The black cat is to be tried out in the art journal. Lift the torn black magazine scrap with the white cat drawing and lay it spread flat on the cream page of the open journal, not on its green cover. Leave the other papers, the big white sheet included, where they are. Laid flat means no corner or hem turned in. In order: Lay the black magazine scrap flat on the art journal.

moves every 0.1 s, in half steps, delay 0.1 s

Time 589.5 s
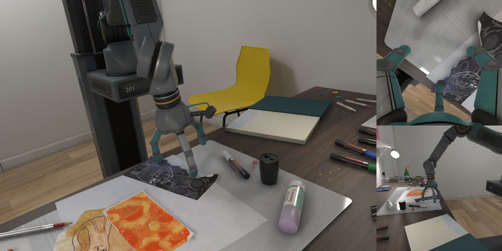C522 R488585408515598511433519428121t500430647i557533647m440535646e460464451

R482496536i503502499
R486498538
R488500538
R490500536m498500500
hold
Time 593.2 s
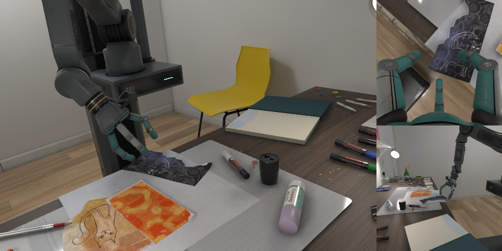C522 R460585423560579489446531422080t500452647i541524647m459524647e424459449

R522514478t500504500i496498500m504498500
R522508478t500504500
R520504480500498500500t500503500i496497500m504498500
R514500484t500504500i497498500m503498500
R504498492i497498500m504498500
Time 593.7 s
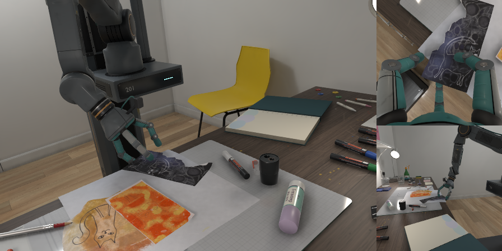C522 R464588419560579489446531422066t500459646i535520646m465520646e427462447

R498496498t500506499i492496498m508495498
R494494500t500505500i496498500m504498500
R492494502i497498501m503498501
R492494502t500500501i500500501m501500501
R494494502t500504499i494496498m506496498
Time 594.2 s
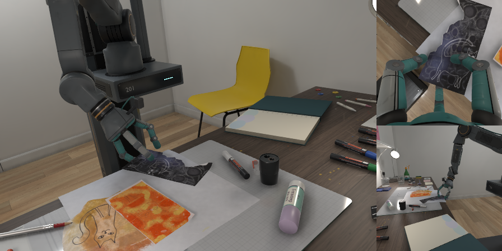C522 R464587418560579490446531421053t500465646i529517647m471517647e427462447

R494492502t500505500i496497500m505497500
R494492502
R494494502t500503501i498499501m502499501
R494494502t500504500i496498500m503498500
R494494502t500505500i496498500m504498500
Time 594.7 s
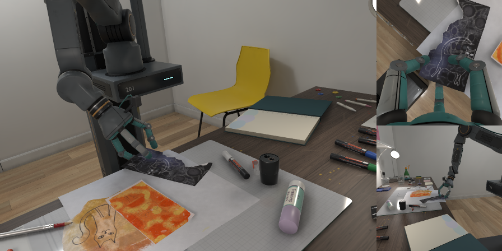C522 R462586419560579490446531421041t500470647i525514646m476514647e426461448

R494492502t500505500i496498500m504498500
R494492502t500505500i496498500m504498500
R494492502t500505500i496498500m504498500
R492492502t500501499i498499499m502499499
R492492502t500505498i494496497m506496497
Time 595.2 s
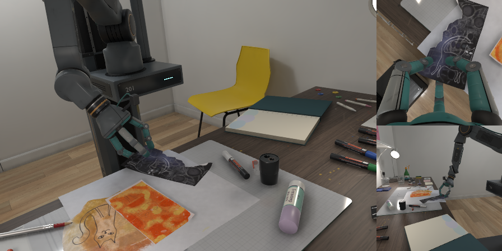C522 R461585419560579490446531421027t500478646i519511646m482511647e425460449

R492492502t500504500i496498500m504498500
R494492502t500503501i498499501m502499501
R494492502t500502502i499500502m501499502
R494492502t500504501i497498501m503498501
R494492502t500505500i496498500m504498500
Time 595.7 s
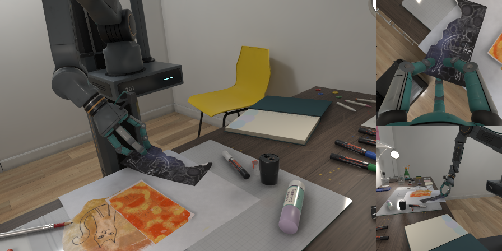C522 R460583419560579490446531421018t500483647i515509647m485508647e424459449

R494492502t500506500i495497500m505497500
R494492502t500506500i495497500m505497500
Rt500506500i495497500m505497500
R498496502t500506500i495497500m505497500
Rt500506499i495497499m506497499
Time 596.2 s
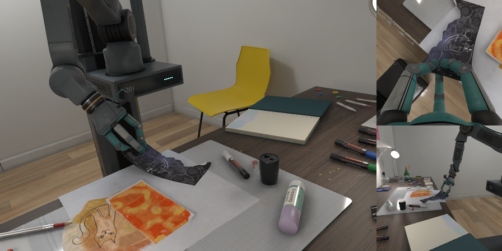C522 R458582419560579490446531421003t500491647i509505647m492505647e423458450

Rt500507499i494497499m506496499
Rt500508499i494496499m504498498
Rt500503499i493496499
Rt500506497i494496497m508495496
R500496500t500509495i490494493m513491493
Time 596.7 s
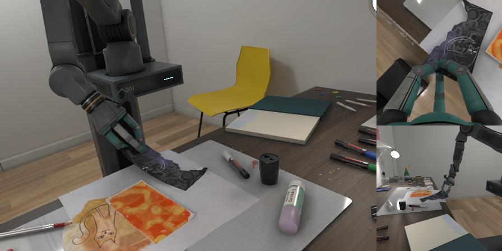C522 R458582419560579490446531421000t500494649i506503649m491506649e423458450

R502484500t500511494i488494492m515490492
R504464500t500510495i489495493m513492493
R510436502t500509496i490495495m512492494
R518412502t500508496i491495495m511493494
R530398504i492496495
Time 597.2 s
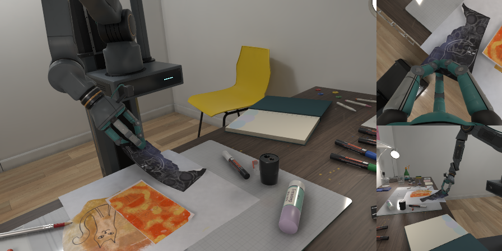C522 R459576419560579489446531421000t500494649i507504649m492505649e424451454

R542396506t500508496m510493494
R548408508i492496496m510494495
R548426508
R536452508
R520474504t500507497i493496496
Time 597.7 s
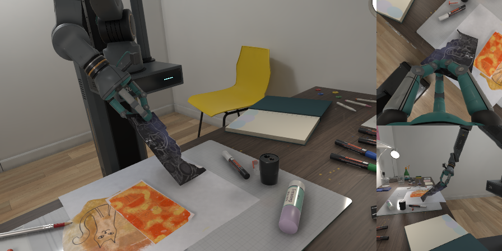C522 R467558420560579489446530421000t500494648i507504649m492505649e431438465

R508490502
hold
Rm509494495
hold
hold
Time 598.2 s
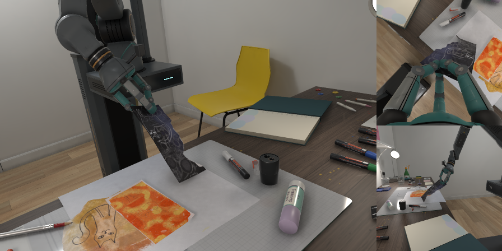C522 R469556420560579490446531421000t500495649i507504649m492506650e431438466

hold
hold
R500500500
hold
hold
R500498500
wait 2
R512474506
R526450514500498500500
R550424528500494500500
R572412540500492500500
R592416552500490500500
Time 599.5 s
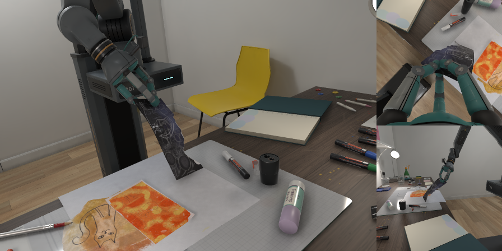C522 R474548423560579490448530420000t500495649i507504649m492506650e435431473

R606426560500492500500
R616442564500490500500
R622456566500492498500
R624470568500490498500
R626478568500492498500
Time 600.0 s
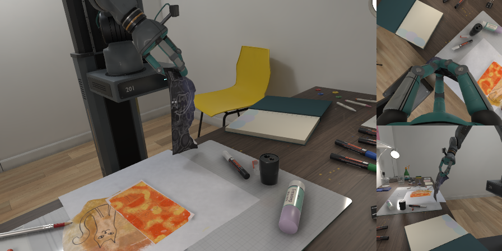C522 R496535435561579494452530417000t500495649i507504649m492506650e446424487

R626488568500490498500
R628496570500490498500
R628504570500490498500
R626510570500492500500
R626516568500492500500
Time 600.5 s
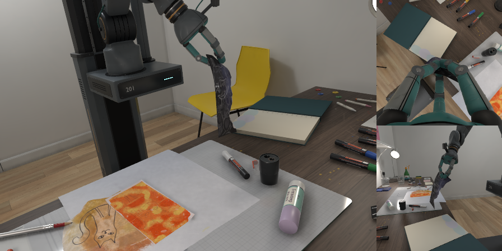C522 R522534448561579498458530414000t500495649i507504649m492506650e459424493

R622524568500492500500
R608526560500492498500
R586528548500492498500
R554518530
hold
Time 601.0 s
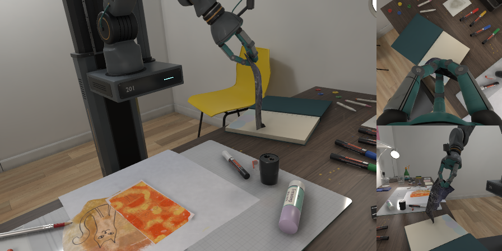C522 R545539460561579501462530412000t500495649i507504649m492506650e472429494

R508502506
hold
hold
hold
R512486498
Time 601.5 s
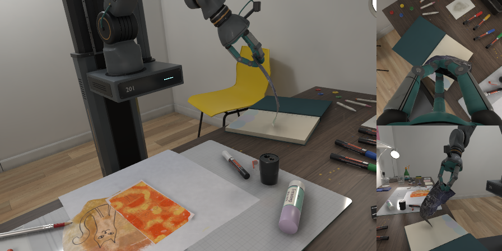C522 R547540462561579502463530412000t500495649i507504649m492506650e473429494

R526476494
R546468492500498500500
R560472490
R570478490500496500500
R576486488
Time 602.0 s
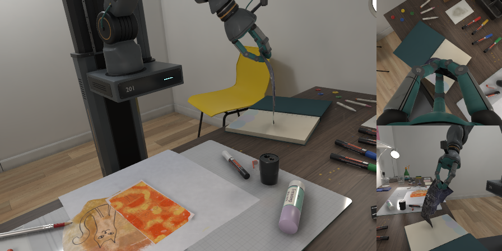C522 R554536460561579502464530412000t500495649i507504649m492506650e475430495

R578494488
R576502488500498498500
R566506490500498498500
R548510492
R524516498500498500500
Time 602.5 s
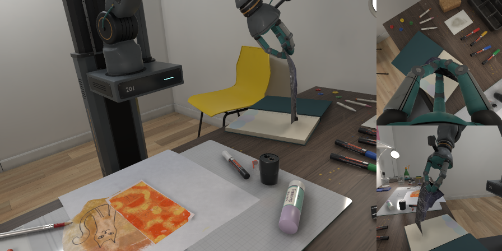C522 R569536458561579504466530411000t500495649i507504649m492506650e484437493

R500522504
R476524508
R460524512
R448526514
R440530518
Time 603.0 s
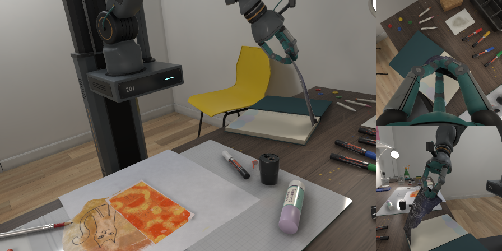C522 R568541459561579504466530411000t500495649i507504649m492506650e484437492

R430540520
R422552522
R418566524
R418578526
R422590524
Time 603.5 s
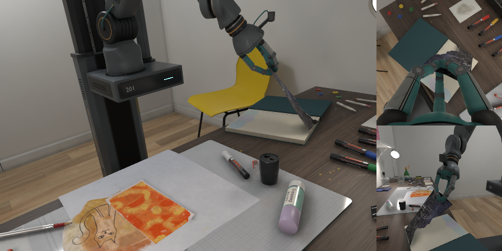C522 R554551464561579504466531411000t500495649i507504649m492506650e481437490

R428598522
R438602518
R450600514
R464588510
R476572508
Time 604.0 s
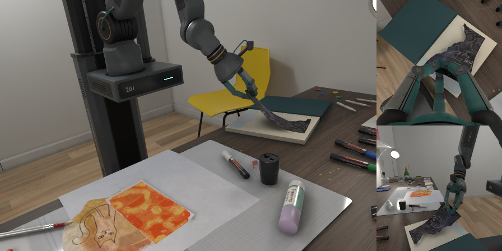C522 R541571468561579504466531411000t500495649i507504649m492506650e486447481

R486554504
R490540502
hold
R496510500
hold
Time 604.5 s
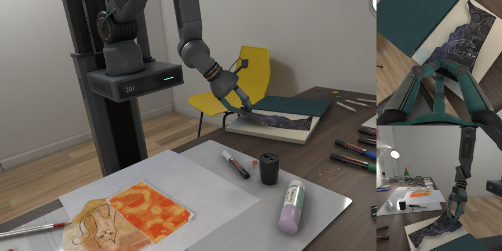C522 R539580468561579504466530411000t500495649i507504649m492506650e489454477

hold
hold
R502498502500508500500
R502498502500514500500
R504498504500520498500
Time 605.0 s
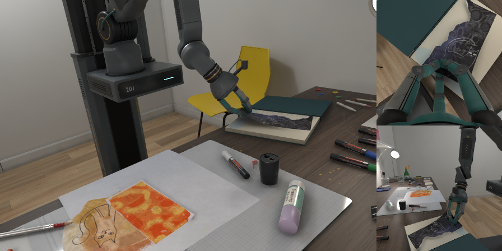C522 R539581468561579502464530412000t500495649i507504649m492506650e490454477

R502498504500522498500
R502498504500524500500
R502498504500524500500
hold
hold
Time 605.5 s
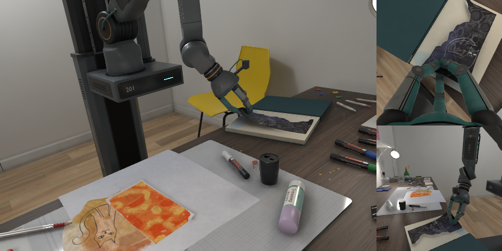C522 R539581469561579493451531419000t500495649i507504649m492506650e492453481

hold
hold
hold
Rt500504497i495497497m508495496
Rt500496498i501501498m501499497
Rt500488498i508505498m493503497
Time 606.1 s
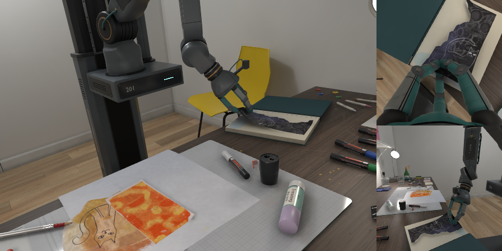C522 R540581469561579492450531419000t500494648i507503648m492505649e493453481

Rt500485500i511507499m491505498
Rt500488500m491505499
Rt500495500
hold
hold
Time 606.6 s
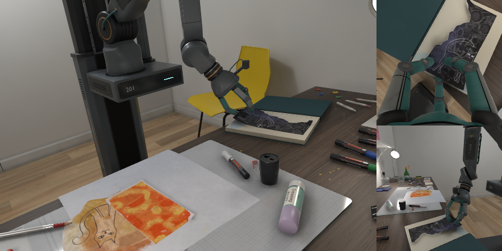C522 R540581469561579492450531419026t500479647i518510647m482510646e493453481

R494496502t500498500i502502500m497501500
R482494504
R472492508t500495500i504502500m496502500
R466490510
R464488510t500495500i505503500m496503500
R464486510
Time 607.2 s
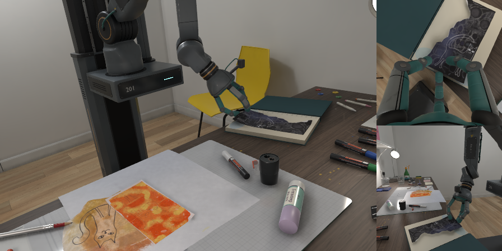C522 R535579470561579492450531419036t500473647i522513647m478513646e491452481

R464478508t500490500i509505500m491506500
R468466506t500483500i515509500m485509500
R470444500
R470418494
R470398486
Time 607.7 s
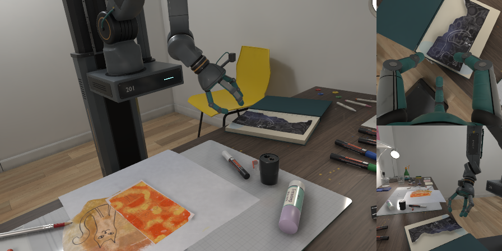C522 R529571471561579492450531419071t500456647i538522647m463522647e484444482

R472388478
R478392474m499500500
R482406474
R488430480
R494458488
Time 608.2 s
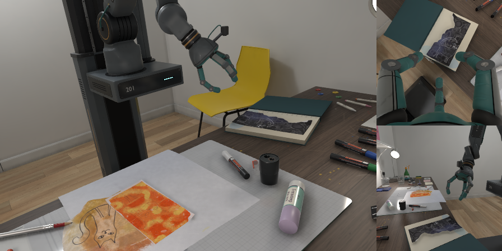C522 R524551467561579492450531419073t500455647i539523647m461522646e468428492

hold
R500494498
hold
hold
R480500476502500506500
R460500450506502512500
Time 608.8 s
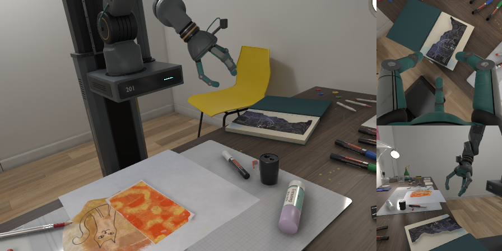C522 R524549466561579492450531419073t500455647i539523647m461522646e466427493

R440500420508502518500
R428502402510502522500
R422506390510500524500
R420510384510500526500
R420514382512502528500
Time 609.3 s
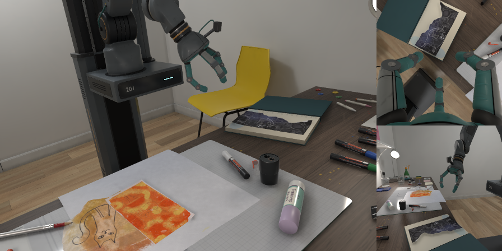C522 R512550449551586497446529421074t500455647i539523647m461522646e459429484

R422518382512502528500
R424526382512502530500
R426532384510502528500
R430540386510502528500
R432548388510500528500
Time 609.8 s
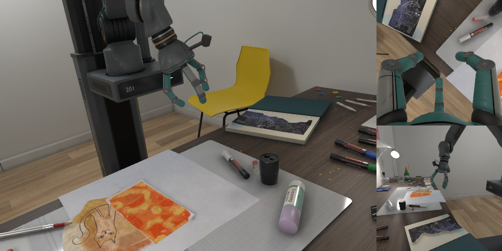C522 R496555426534594505440526424074t500455647i539523647m461522646e455438470

R438562394510500528500
R444576400510500528500
R452592414510502524500
R462604430508502520500
R476600454504500514500
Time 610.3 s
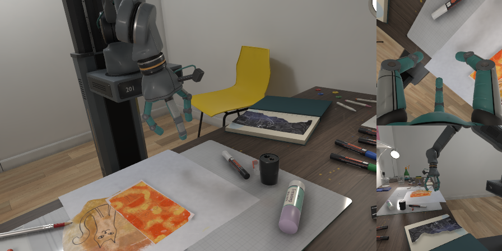C522 R484570406517598513436521426074t500455647i539523647m461522646e456458453

R486584474502500508500
R494562490
R496542498
R498526500
R500514500
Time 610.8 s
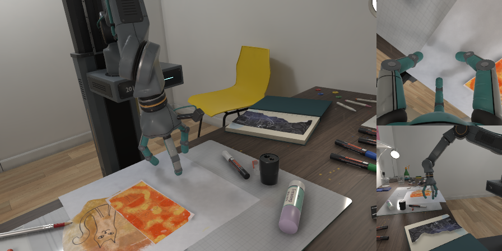C522 R481584401512598515435519427074t500455647i539523647m461522646e457469447

R504506496
R506506492
R510504484500502500500i502501500
R514504476
R514504472i504502501m502502501
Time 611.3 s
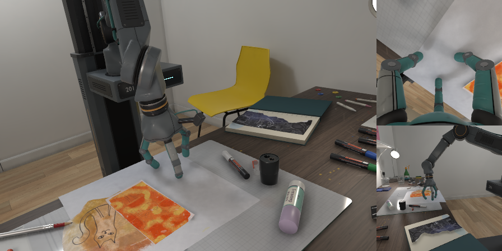C522 R482585399512598514434518427072t500455647i537521646m460521646e458472446

R514504470500502498500
R510504470i504503501
R510504470500502498500m502503501
R506504474i504503501
R504504478
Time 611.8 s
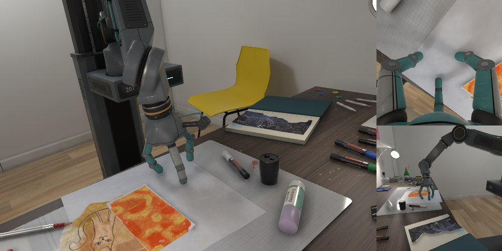C522 R485585393512598513433518428073t500455647i538522646m460521647e459477445

Rm502504501
Rm502504500
hold
Ri503503501
Ri503503500
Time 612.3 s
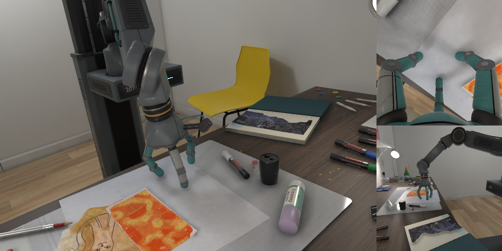C522 R485585391513598513433518428073t500455647i539522647m462522647e458478444

hold
Ri503504500
R498504500502496500500
R496504500500494500500i502503501m500503501
R494504500500492498500
R494502500500492498500
R496494500
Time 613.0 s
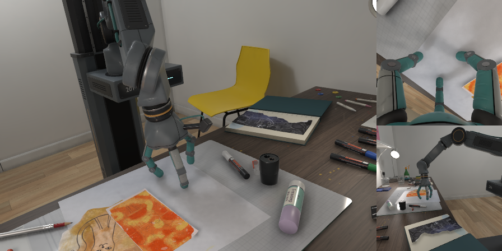C522 R485585391512598513435518426074t500455647i540523647m463522647e458478444

R496482500502496500500i501502501m498503501
R496460502i500502500m498503500
R490440506t500493500i505503500m492503500
R478426518t500481499i514507499m483507499
R462420532t500479499i516508499m482508499
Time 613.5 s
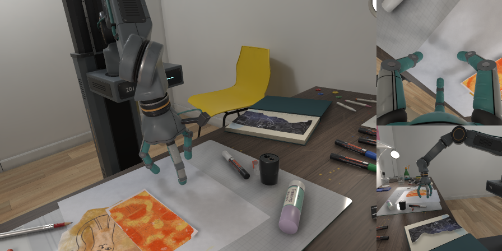C522 R483579391512598514437519425084t500451647i544526647m458527647e457473446

R442426550
R424434564t500494500
R410448576
R404460582m499500500
R400470584
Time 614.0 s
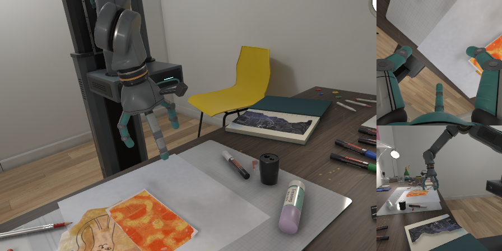C522 R470566402512598514437519425118t500433646i557533646m442534646e448453454

R400476586
R398480586
R402486584
R416490572
R436494556
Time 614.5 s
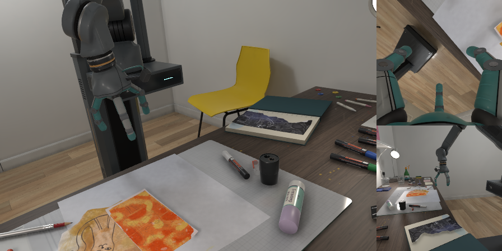C522 R450562419513598514437519425118t500432646i557533646m442534646e437441463

R462496534
hold
R494498506
hold
hold
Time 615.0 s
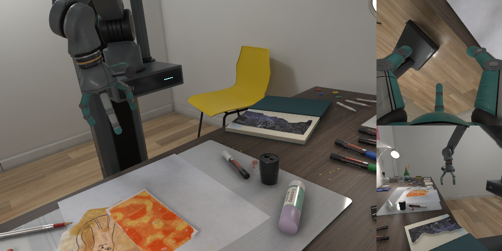C522 R444562424512598514437519425118t500432646i557533646m442533646e434439465

hold
hold
hold
hold
hold
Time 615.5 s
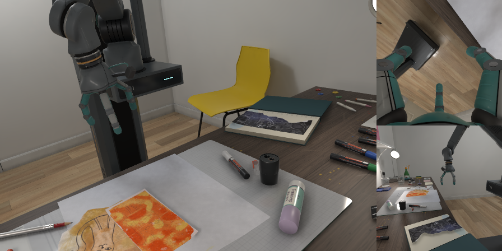C522 R444561424512598514437519425118t500432646i557533646m442533646e434439465

hold
hold
hold
hold
hold
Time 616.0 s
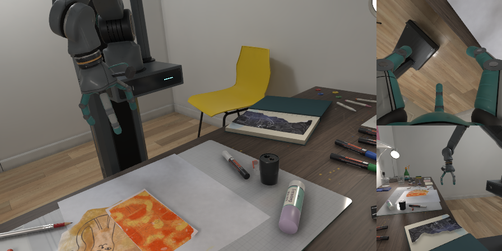C522 R444561424512598514437519425118t500432646i557533646m442533646e434439465

done
